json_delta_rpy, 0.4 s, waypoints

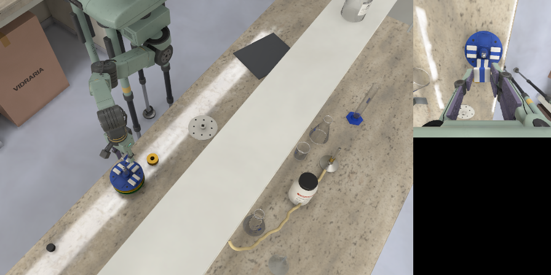R 565 -486 1080, 0 1 -100, -99 -16 0, 35. Base. Camera 1168 -765 2219, -33 40 -86, 75 66 2

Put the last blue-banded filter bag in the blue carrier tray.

{"arm": {"position": {"x": 3.6, "y": -59.7, "z": -32.2}, "rotation": {"roll": -0.6, "pitch": -0.3, "yaw": -3.1}, "grip": 0.28}}
